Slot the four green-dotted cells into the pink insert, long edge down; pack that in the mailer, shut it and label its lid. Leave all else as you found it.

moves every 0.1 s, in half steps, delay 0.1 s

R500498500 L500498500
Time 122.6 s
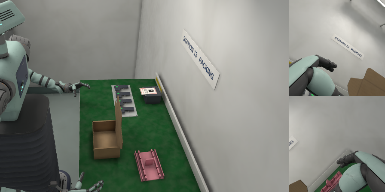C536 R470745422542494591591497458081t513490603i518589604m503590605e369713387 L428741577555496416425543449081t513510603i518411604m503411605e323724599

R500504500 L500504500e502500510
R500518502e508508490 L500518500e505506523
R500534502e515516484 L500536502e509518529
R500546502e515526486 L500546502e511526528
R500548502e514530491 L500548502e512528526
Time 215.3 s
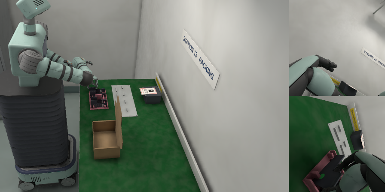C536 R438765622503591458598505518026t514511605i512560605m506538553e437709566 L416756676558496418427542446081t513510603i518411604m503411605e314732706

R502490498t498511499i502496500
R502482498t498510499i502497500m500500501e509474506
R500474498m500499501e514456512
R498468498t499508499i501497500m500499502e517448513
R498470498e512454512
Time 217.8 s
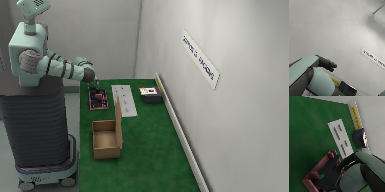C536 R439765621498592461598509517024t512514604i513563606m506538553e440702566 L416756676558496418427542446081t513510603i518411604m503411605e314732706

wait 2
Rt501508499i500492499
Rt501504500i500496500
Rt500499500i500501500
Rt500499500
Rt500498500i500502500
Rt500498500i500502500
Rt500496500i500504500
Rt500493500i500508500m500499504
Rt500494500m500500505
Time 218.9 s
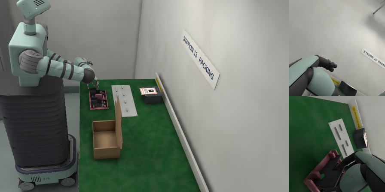C536 R439766621498592461598509517029t512511605i513567606m506538553e439703566 L416756676558496418427542446081t513510603i518411604m503411605e314732706

Ri500504500m500500505
Rm500500505
R500490498
R500478498m500499503
R501462496502500500500t501500500m500499502
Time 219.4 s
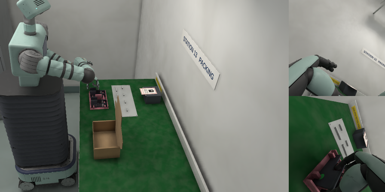C536 R439765621498592461598509517037t512505605i513573606m506537560e440703566 L416756676558496418427542446081t513510603i518411604m503411605e314732706

R502450491504500501500e514472487
R511456482514500499500e515486461
R518474468524498497500e513506430
R523486459530498496500e508520411
R524494457532498496500
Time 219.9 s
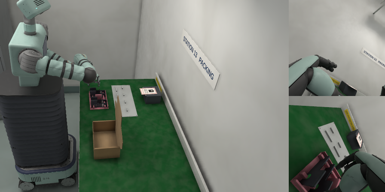C536 R441756618499596471598507519037t513505605i513573606m506536562e443699556 L416756676558496418427542446081t513510603i518411604m503411605e314732706

R527496458532498496500
R527496458532498496500
R523496461530498496500
R520496466526500495500
R513498473520500496500
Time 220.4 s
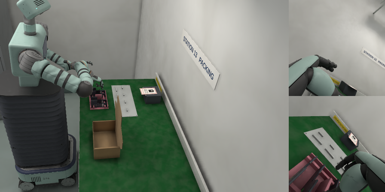C536 R449755608502600501598498521037t513505605i513573606m506536562e441704530 L416756676558496418427542446081t513510603i518411604m503411605e314732706

R509498482514498497500
R504496491
hold
hold
hold
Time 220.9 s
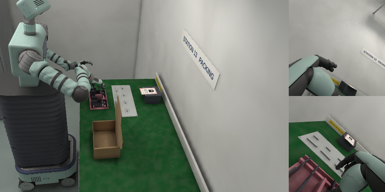C536 R451755605504599512597493522037t513505605i513573606m506536562e439704521 L416756676558496418427542446081t513510603i518411604m503411605e314732706

hold
R498506498
R498516498
R498526500
R498532500502500500500
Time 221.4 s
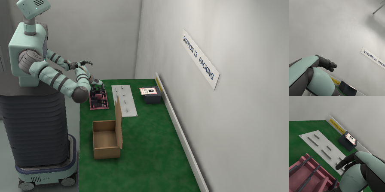C536 R451757605504599511597493522037t513505605i513573606m506536562e438705521 L416756676558496418427542446081t513510603i518411604m503411605e314732706

R498534500
R498530498
R498522498
R498516498
hold
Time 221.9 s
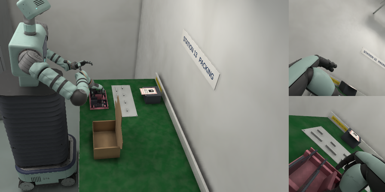C536 R451766605504599512597493521037t513505605i513573606m506536562e436710521 L416756676558496418427542446081t513510603i518411604m503411605e314732706

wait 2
Rt500505500i500497500
hold
Ri500497500
Rt500504500i500497500
Rt500504500i500497500
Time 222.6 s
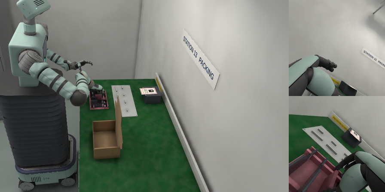C536 R451767605504599512597493522031t513509605i513570606m506536562e436711521 L416756676558496418427542446081t513510603i518411604m503411605e314732706

Ri500496500
Rt500499500i500495500
R500498498i500495500
Ri500495500e505494503
Rt500506500i500494499
Rt500513499i501489498m500500498
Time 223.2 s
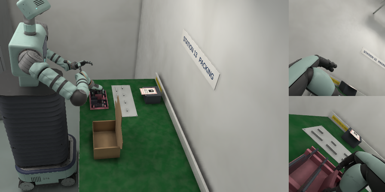C536 R451767605504599512597493522028t513509605i513565606m506536562e436710522 L416756676558496418427542446081t513510603i518411604m503411605e314732706

Rt501519497i502484496m500500497
hold
Rt501519497i502483496m500500497
Rt501518497m500500497
hold
hold
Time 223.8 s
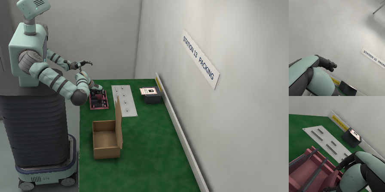C536 R451767605504599512597493521025t513512605i513563605m506536557e436710522 L416756676558496418427542446081t513510603i518411604m503411605e314732706

R498484498m500500497
R498468498500500500500
R498444500
R499422504
R502412520500502500500m500501499e525456522
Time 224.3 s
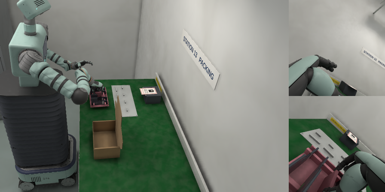C536 R451758605504599512597493521025t513512605i513563605m506536554e437708521 L416756676558496418427542446081t513510603i518411604m503411605e314732706

R503414538e529456543
R504424554500502500500e527460558
R507436558500502500500
R505454546500502500500
R501472526
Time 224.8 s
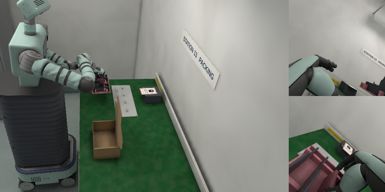C536 R453739618504599512598493520026t513512605i513563605m506537554e444697533 L416756676558496418427542446081t513510603i518411604m503411605e314732706

R500484510
hold
R497494496
hold
hold
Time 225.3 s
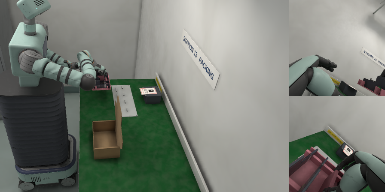C536 R453737620504599512598493519026t512512605i513563605m506537554e445695537 L416756676558496418427542446081t513510603i518411604m503411605e314732706

B499496500
B499488500
B498478500
B497470499
B496462499
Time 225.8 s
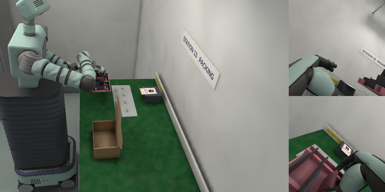C536 R454737614504599511598493519026t513512605i513563605m506537554e445695532 L417756670558496418427542446081t513510603i518411604m503411605e314732701

B495455499
B494449500
Rt503518497m500500499 B494443499
B493439499
B493436499
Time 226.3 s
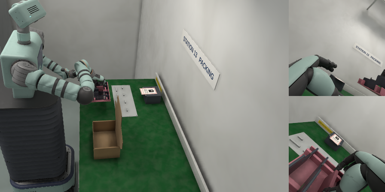C536 R456737586504599512598493519026t513512605i513563605m506537553e447695506 L420756642557496418427542447081t513510603i518411604m503411605e317732675

B493433499
B493432499
B493432499
B493433499
B493436499
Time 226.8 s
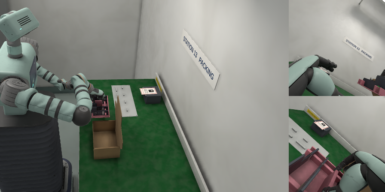C536 R459737547504599512598493518026t514512605i513563605m506537553e450695468 L423756604557496418427542447081t513510603i518411604m503411605e320732638

B493439499
B494443499
B494449500
B495456500
B496463499
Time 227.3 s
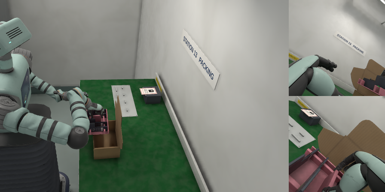C536 R462737515504599512598493518026t514512605i513563605m506537553e453695435 L426755572557496418426542447081t513510603i518411604m503411605e323732606

B497471499
B498479500
B499488500
Rt500518496
hold
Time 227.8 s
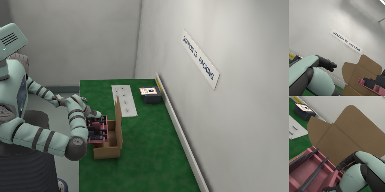C536 R463737502504599512598493518026t514512605i513563605m506537553e454695421 L427755559557496418426542447081t513510603i518411604m503411605e325732591

hold
hold
hold
hold
hold
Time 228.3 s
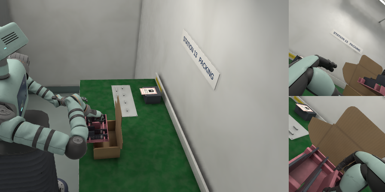C536 R463737504505599512598493518026t513512604i513563605m506537553e454695421 L427756560557496418426542447081t513510603i518411604m503411605e325732591

hold
R511498502
R525504503
R540510504500500502500
R548514507
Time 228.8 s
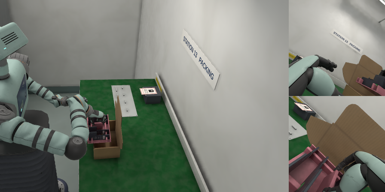C536 R467739504504599512598494518026t513512604i513563605m506537553e454696421 L427756560557496418426542447081t513510603i518411604m503411605e325732591

R542520506
R529524504500500500500
R515530501
R504534499
R500542498
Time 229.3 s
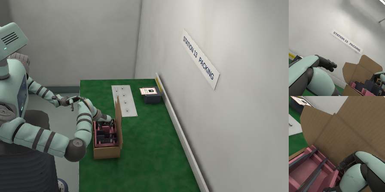C536 R476747506503599511598495518026t513512604i513563605m506537553e453700422 L427756560557496418426542447081t513510603i518411604m503411605e324732591

R497550496
R497554496
R497552496e491524504
R499540496502500502500e492516502
R499524496504500501500e493514497
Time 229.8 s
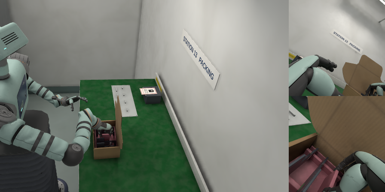C536 R476762506503599511598495518026t513512604i513563605m506537553e450708422 L427756560557496418426542447081t513510603i518411604m503411605e324732591

R497514496e495510497
R497508496502500500500e498506498
Re500502500
hold
hold
Rt502518497
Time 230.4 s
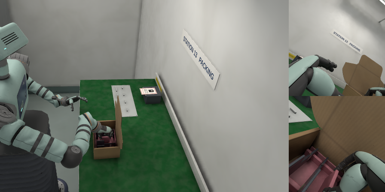C536 R476766506503599513598495518026t513512604i513563605m506537553e449710422 L427756560557496418426542447081t513510603i518411604m503411605e324732591

hold
R498496498 L504496501504498501500
L522496508513494502500
L544496516523488503500
L565494528536482505500e531504510
L581490539547476509500e540502516
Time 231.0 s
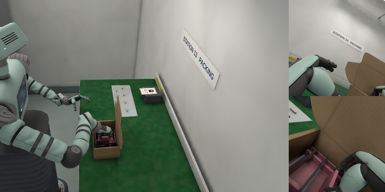C536 R476766506503599513598495518026t513512604i513563605m506537553e449710422 L432756562560504420428546448081t513510603i518411604m503411605e327733592

L591484549554474514500e544502518
L595476556558474517500e548502517
L590468561561474520500e553500518
L580462563564478524500
L567456558562484526500
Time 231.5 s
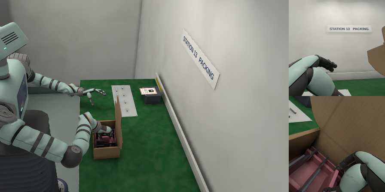C536 R476766506503599513598495518026t513512604i513563605m506537553e449710422 L458753578572547449432561460081t513510603i518411604m503411605e339733597

L551450553557488527500e554496514
L534450546553492528500e551496510
L520452537546498525500e547494509
L512456528539500523500e540492508
L504462522532502518500e534494505
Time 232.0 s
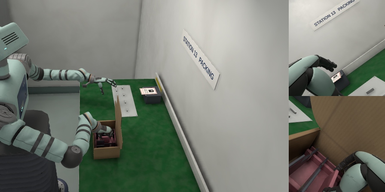C536 R476766506503599513598495518026t513512604i513563605m506537553e449710422 L470742593559580488419557485081t513510603i518411604m503410605e353731601

L499472515523502512500e523496503
L497484507512502508500e513498502
Le508498500
hold
hold
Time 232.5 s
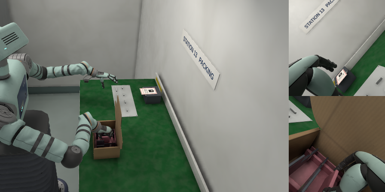C536 R476766506503599513598495518026t513512604i513563605m506537553e449710422 L471737597550587502413550496081t513510603i518411604m503410605e358730602

hold
hold
hold
L497494495
L497492495
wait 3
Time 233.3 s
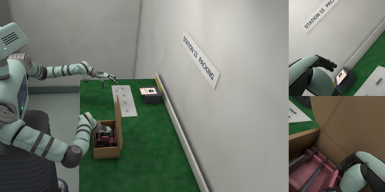C536 R476766506503599513598495518026t513512604i513563605m506537553e449710422 L471737597550587502413550496081t513510603i518411604m503410605e358730602

R500498498t501510499i500491499 L500492492t500495501i500505501m500505500
Rt500501500i500499500 L501486484t500490501i500510501m500511500
Rt500499500i500501500 L504478469500498500500t500489501i500512501m500512500
R497494496t500499500i500502500 L509470455t500487500i500512500m500512500
R497484496t500498500i500502500 L514462440500496502500t500488500i500511500m500512500
R500470498t500498500i500502500 L515456432t500489500i500511500m500512500
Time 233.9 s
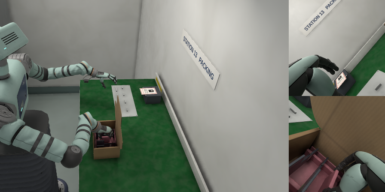C536 R476766506503599513598495518029t513510604i513565605m506537553e449710422 L472733591550587502413550495063t513499605i518423606m503422605e362731600

R500448498t500493500i500508500m500499503 L514452430500496502500t500487500i500511500m500512500
R497430496502500500500t500495500m500500505e515464493 L514452428498496502500t500488500i500511500m500512500
R498422488504502501500t500497500m500500505 L514452428499498504500t500493499i500504499m500502499
R498424478511502502500m500500505 L516452427501498504500t500501500i500502500m500501500
R497442454521504502500m500500505 L516452427500496502500t500498500i500502500m500502500
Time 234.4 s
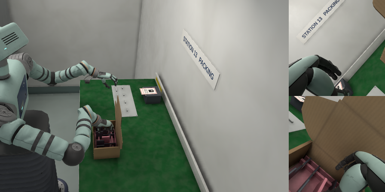C536 R476751505503599515598495517038t513505604i513573606m506537557e451703419 L476721572547588504412547491031t513482605i518439605m504439605e378733594

R494462432531506504500 L514454428500496502500t500492499i500507499m500505500
R494470422538506505500 L514452426500498502500t500499500i500502500m500502500
R494474420537506503500m500500501 L516452427500498502500t500495499i500504499m500502499
R496478421535506503500e444488393 L514452430500496502500t500502500i500498500m500501500
R499480427536506505500e437482402 L514454430498496502500i500499500m500501500
